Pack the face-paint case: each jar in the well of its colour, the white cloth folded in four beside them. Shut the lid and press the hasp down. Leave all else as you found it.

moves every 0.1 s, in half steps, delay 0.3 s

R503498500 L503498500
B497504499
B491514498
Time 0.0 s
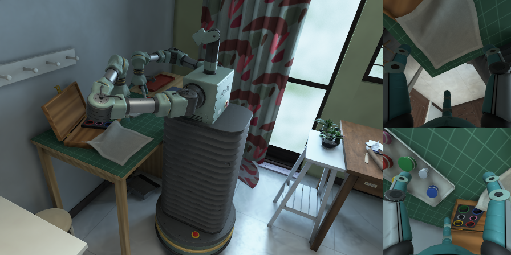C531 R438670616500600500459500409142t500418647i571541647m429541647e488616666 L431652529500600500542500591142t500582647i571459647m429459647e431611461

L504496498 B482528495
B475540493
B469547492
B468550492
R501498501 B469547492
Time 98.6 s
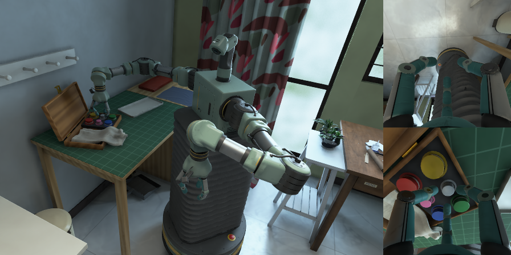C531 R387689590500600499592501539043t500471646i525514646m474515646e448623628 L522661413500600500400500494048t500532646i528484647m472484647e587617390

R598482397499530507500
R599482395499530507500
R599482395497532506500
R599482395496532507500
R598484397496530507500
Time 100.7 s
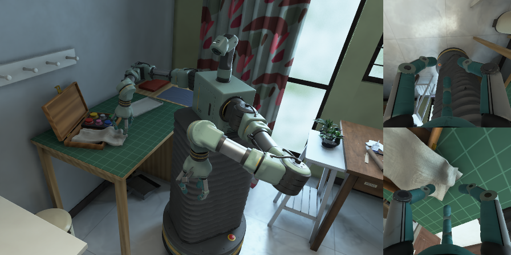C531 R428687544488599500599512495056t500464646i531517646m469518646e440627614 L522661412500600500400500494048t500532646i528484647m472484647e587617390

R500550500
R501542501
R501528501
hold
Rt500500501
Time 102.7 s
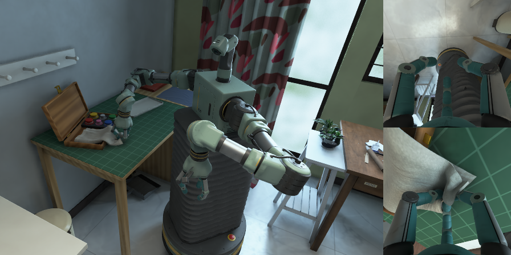C531 R426702543487599501599513497007t500484642i507504639m491505639e441636612 L522661412500600500400500494048t500532646i528484647m472484647e587617390

R489502503t500520490i479487485m522487485
R489502503i479486484m523486484
R486504503t500519489m523486483
R486504503i478485482m524485482
R485504502t500519489
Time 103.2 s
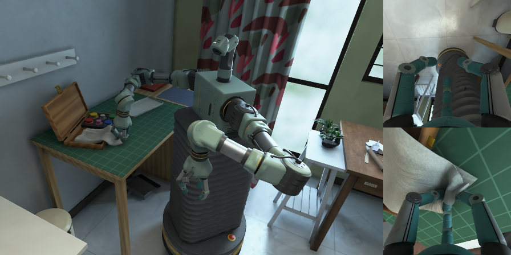C531 R425701543488599501599512497006t500488643i507507642m491507642e441636612 L522661412500600500400500494048t500532646i528484647m472484647e587617390

R487504502
R487504502
hold
R490504502m525484481
hold
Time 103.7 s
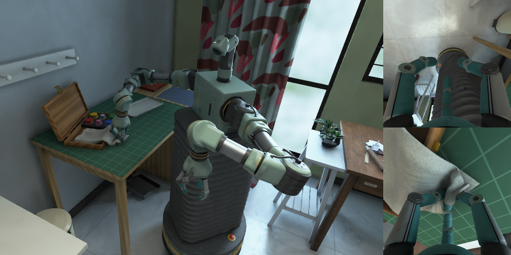C531 R423701543488599501599512497006t500490642i507508642m491507643e441635612 L522661412500600500400500494048t500532646i528484647m472484647e587617390

hold
Ri478483481m525483480
hold
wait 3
R490484505499500504500
R485464505499500507500t500513493i482485486m521486485
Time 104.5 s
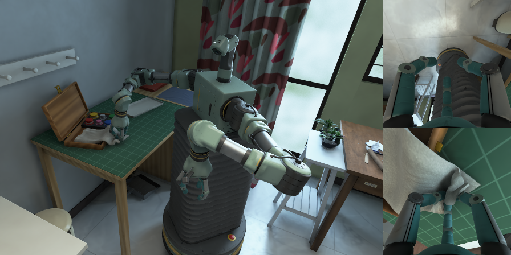C531 R423701543488599501599512497006t500490642i507508642m491508643e441635612 L522661412500600500400500494048t500532646i528484647m472484647e587617390

R475442504500500508500t500511495i485487489m518488488
R472428504500500508500t500510495i487489490m516489489
R463420504t500509495i488490491m515490490
R455420505500500506500t500509496i489490492m514491491
R441422505t500508496i490491493m513491492
R431428504m513492492
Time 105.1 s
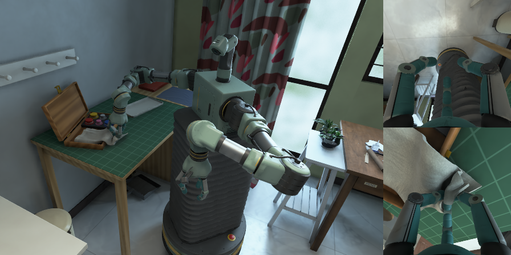C531 R420696543485599500599515497006t500489643i507507643m490507644e440632612 L522661412500600500400500494048t500532646i528484647m472484647e587617390

R422438505i490491494m512492493
R417448505t500508497i491492494
R422460505
R432470506
R455480505
